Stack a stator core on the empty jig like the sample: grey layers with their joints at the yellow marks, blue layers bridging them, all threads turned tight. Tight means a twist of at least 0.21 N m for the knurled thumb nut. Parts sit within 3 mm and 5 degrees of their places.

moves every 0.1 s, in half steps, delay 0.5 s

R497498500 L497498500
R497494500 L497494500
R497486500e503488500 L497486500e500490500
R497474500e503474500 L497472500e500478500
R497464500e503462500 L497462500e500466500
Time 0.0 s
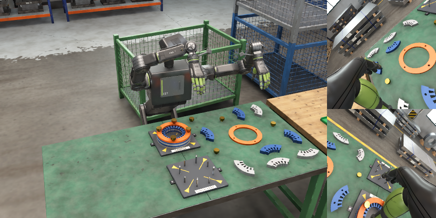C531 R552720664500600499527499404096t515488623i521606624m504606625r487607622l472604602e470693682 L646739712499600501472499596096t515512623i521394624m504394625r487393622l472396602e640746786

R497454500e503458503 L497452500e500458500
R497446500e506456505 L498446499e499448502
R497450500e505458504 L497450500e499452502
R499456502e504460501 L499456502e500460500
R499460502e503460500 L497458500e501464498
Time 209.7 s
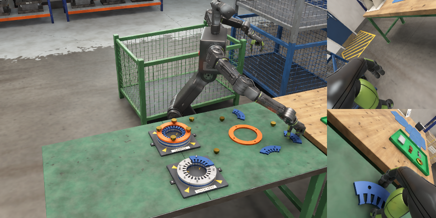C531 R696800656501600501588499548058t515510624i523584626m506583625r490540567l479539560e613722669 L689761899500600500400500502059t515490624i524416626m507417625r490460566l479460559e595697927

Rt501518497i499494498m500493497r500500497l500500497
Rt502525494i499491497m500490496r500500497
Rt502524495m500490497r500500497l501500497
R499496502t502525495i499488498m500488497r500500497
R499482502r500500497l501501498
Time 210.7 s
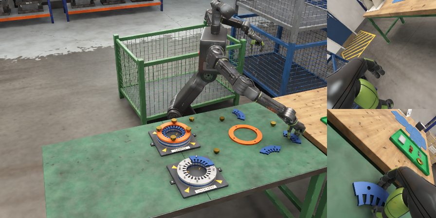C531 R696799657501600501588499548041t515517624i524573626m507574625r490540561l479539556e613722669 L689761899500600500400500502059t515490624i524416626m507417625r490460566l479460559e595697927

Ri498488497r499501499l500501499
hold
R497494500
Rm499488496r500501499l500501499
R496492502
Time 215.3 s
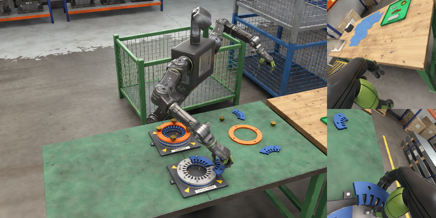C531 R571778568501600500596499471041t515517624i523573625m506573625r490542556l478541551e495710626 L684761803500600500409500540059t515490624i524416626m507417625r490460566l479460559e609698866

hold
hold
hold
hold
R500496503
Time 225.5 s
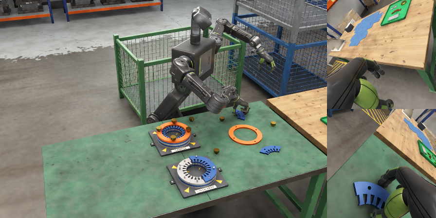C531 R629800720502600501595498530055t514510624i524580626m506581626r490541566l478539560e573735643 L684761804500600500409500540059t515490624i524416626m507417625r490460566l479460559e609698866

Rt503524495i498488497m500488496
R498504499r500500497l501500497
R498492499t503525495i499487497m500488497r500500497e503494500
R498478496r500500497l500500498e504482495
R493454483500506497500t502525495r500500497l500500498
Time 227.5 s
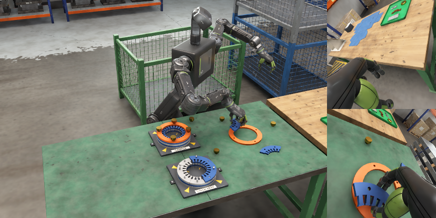C531 R613786667501600500594499467041t515515624i524571625m506572626r490542556l478541551e534722622 L684761804500600500409500540059t515490624i524416626m507417625r490460566l479460559e609698866

R454488407500538500500
R451488410500538500500
R448488410497536500500
R446490413499536502500
R444490415500536500500
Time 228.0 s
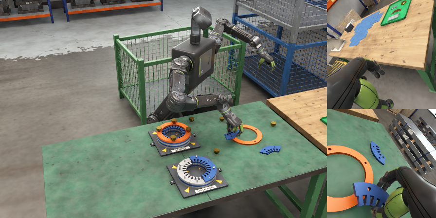C531 R603785642501600500580499440041t515515624i524571625m506572626r490542556l478541551e519718621 L684761804500600500409500540059t515490624i524416626m507417625r490460566l479460559e609697866

R443488416500536500500
R439488418499536502500
R436488421499536502500
R435488422500536500500
R434486424498536499500
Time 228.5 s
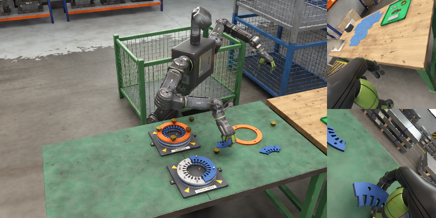C531 R589782617501600500554499416041t515515624i524571625m506572626r490542556l478541551e503715623 L684761804500600500409500540059t515490624i524416626m507417625r490460566l479460559e609697866

R431488424499536502500
R429490426499536502500
R429488426500536500500
R429488426500538500500
R431486427499538502500
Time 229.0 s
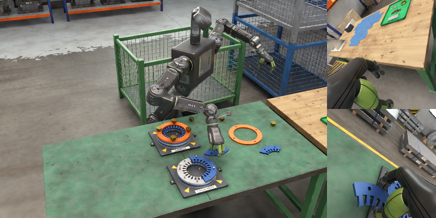C531 R570780592501600499518499402041t515515624i524571625m506572626r490542556l478541551e491711627 L684761803500600500409500540059t515490624i524416626m507417625r490460566l479460559e609697866

R432488428499536502500t501525495r500501500l500501500
R433488431497534500500
R439490436497532500500
R456498454500524500500
R474506472500514500500
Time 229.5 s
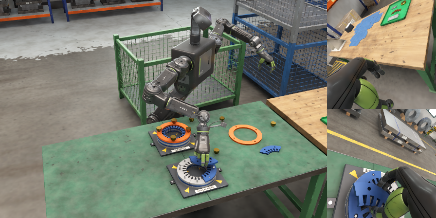C531 R551778571500600499483499402041t515515624i524571625m506572626r490542556l478541551e487710629 L684761803500600500409500540059t515490624i524416626m507417625r490460566l479460559e609697866

R489504488
hold
hold
hold
hold
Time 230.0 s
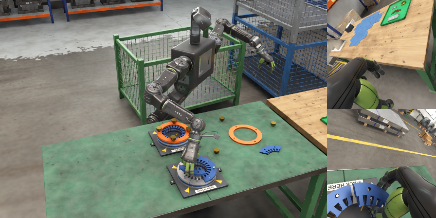C531 R536778556500600499459499409041t514515624i524571625m506572626r490543556l478542551e489711628 L684761803500600500409500540059t515490624i524416626m507417625r490460566l479460559e609697866

R500494503
R502494504
hold
R500494503
hold
hold
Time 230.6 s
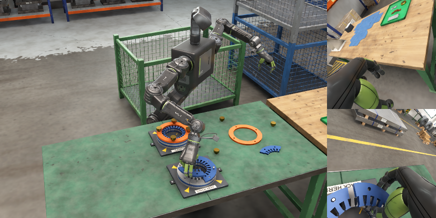C531 R536778556500600499458499409041t514515624i524571625m506572626r490543556l478542551e489711628 L684761803500600500409500540059t515490624i524416626m507417625r490460566l479460559e609697866

R503504497502502504500
R502512494503504505500
R503508497502502504500
hold
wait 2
R502496501
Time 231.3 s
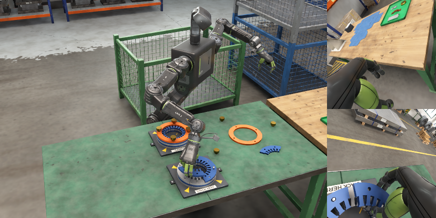C531 R536778556499600499458499409041t514515624i524571625m506572626r490543556l478542551e490711628 L684761803500600500409500540059t515490624i524416626m507417625r490460566l479460559e609697866

R500500500
R500504500
R499506502
R500506503
R500506503
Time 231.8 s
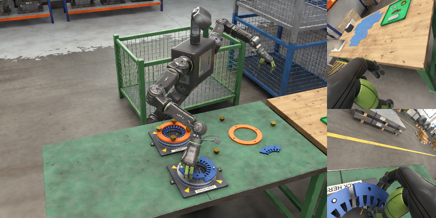C531 R537780555497600500457499410041t514515624i524571625m506572626r490543556l478542551e492712627 L684761803500600500409500540059t515490624i524416626m507417625r490460566l479460559e609697866

R500506503
R500504500
R502504501
R500506503
R500506503
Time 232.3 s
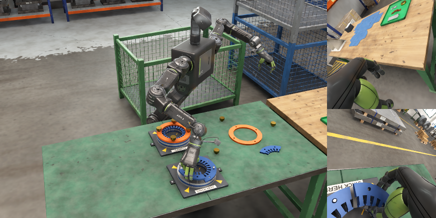C531 R537782555497600500457499410041t514515624i524571625m506572626r490543556l478542551e493712627 L684761803500600500409500540059t515490624i524416626m507417625r490460566l479460559e609697866

R499506502
R499506502
R499506502
Rt503525495
R500498503
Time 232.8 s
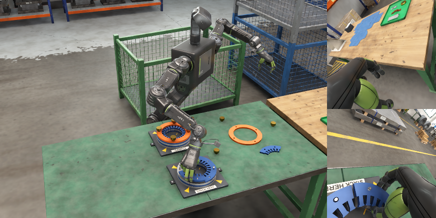C531 R537785555497600500457499410041t514515624i524571625m506572626r490543556l478542551e493713626 L684761803500600500409500540059t515490624i524416626m507417625r490460566l479460559e609697866

hold
hold
hold
R500496500t501513498i499494499m500494498
Rt501500500i500499500m500499500
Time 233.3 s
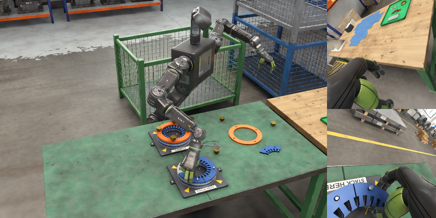C531 R537788555497600500457499410041t514515624i524571625m506572626r490543556l478542551e494714626 L684761803500600500409500540059t515490624i524416626m507417625r490460566l479460559e609697866

Rt500498500i500502500m500502500
Rt500496500i500504500m500504500
Rt500493500i500512500m500512500r500499502l500499501
Ri500510500m500510500r500497503l501498505
Rt501500500r500498506l500499503
Rr500499504l501499505
R499498502l501499504
R499496502m500499500r500500502
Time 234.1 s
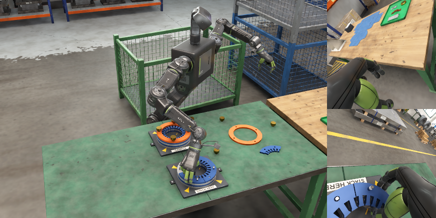C531 R537788555497600500457499410053t514510624i524577626m506578626r490542556l478542551e494714626 L684761804500600500409500540059t515490624i524416626m507417625r490460566l479460559e609697866

R503482503t500501500r500500502
R506460505r500500502l500500501
R524450515500496500500r500500502
R552458535500490500500r500500502
R576476547500486500500
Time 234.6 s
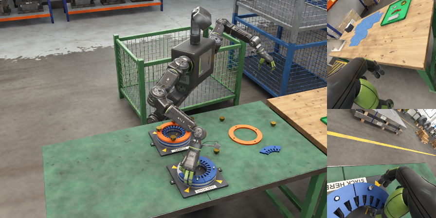C531 R537787555497600500457499410059t515510624i524584626m506584626r490540562l479540558e494714626 L684761803500600500409500540059t515490624i524416626m507417625r490460566l479460559e609697866

R585494552501484498500
R586504553501484498500
R588508555500484500500
R588508555500484500500e543510487
R588506555501484498500e549508487
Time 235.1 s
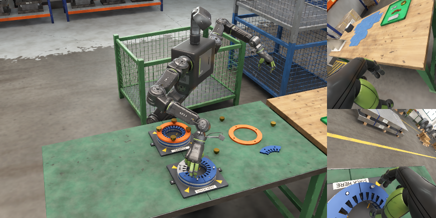C531 R545778560497600499461498408058t515510624i524584626m506583626r490540565l478540559e493712626 L684761804500600500409500540059t515490624i524416626m507417625r490460566l479460559e609697866

R588504555501484498500e553508488
R586506553500484500500
R586506553501484498500
R585508555501484498500
R585506555500482497500
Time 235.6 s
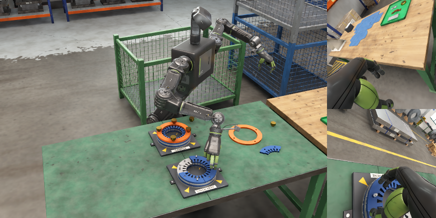C531 R569780575498600499476499403058t515510624i524584626m506583626r490540566l479540559e502715623 L684761803500600500409500540059t515490624i524416626m507417625r490460566l479460559e609697866

R586506553498484499500
R586506553500484500500
R588506555501484498500e573510508
R586504553500484497500e573506510
R585504552498484499500e572506515
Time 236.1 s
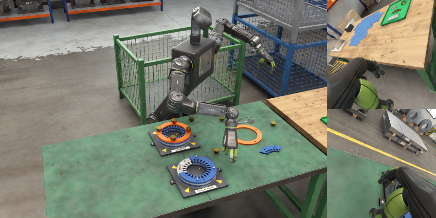C531 R596782592499600499493499400058t515510624i524584626m506583626r490540566l479540559e522720621 L684761804500600500409500540059t515490624i524416626m507417625r490460566l479460559e609697866

R583506554500484500500
R585504555501484498500
R586506553500484497500
R586506553500484497500
R582508552500484497500e571506537
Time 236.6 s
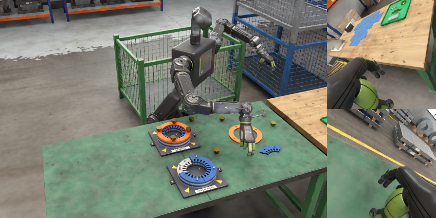C531 R618784605500600499507499400058t515510624i524584626m506583626r490540566l479540559e538723622 L684761804500600500409500540059t515490624i524416626m507417625r490460566l479460559e609697866

R579510550498484499500e570504542
R561516537498488499500e557508538
R531526522501494498500
R509526508501498498500
hold
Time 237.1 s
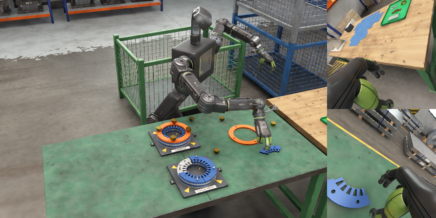C531 R645786622500600499524499403058t515510624i524584626m506583626r490540566l479540559e563726632 L685761804500600500409500540059t515490624i524416626m507417625r490460566l479460559e609697866

hold
hold
hold
hold
hold
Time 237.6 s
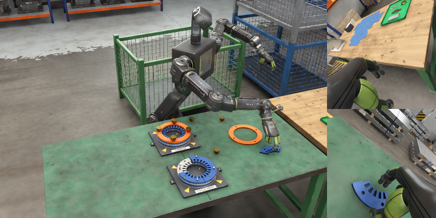C531 R654792628501600499529499404058t515510624i524584626m506583626r490540566l479540559e571729639 L684761804500600500409500540059t515490624i524416626m507417625r490460566l479460559e609697866

R497500497
R495500496
hold
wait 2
R499514502498498499500
R500530503498496499500
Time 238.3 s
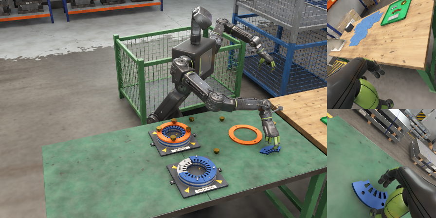C531 R654792627501600499529499404058t515510624i524584626m506583626r490540566l479540559e571729638 L684761804500600500409500540059t515490624i524416626m507417625r490460566l479460559e609697866

R499534502
R498528499
R498518499
R497508500
R497506500m500501500
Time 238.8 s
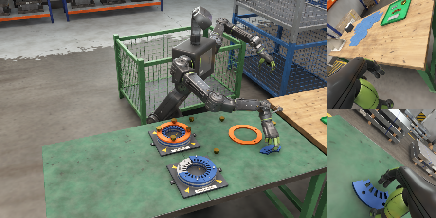C531 R654795628501600499531498405058t515510624i524584626m506583626r490540566l479540559e571731639 L684761804500600500409500540059t515490624i524416626m507417625r490460566l479460559e609697866

hold
Rt500512500i500488500m500488500
hold
Rt500512500i500487500m500488500
Rt501500500i499498500m500499500
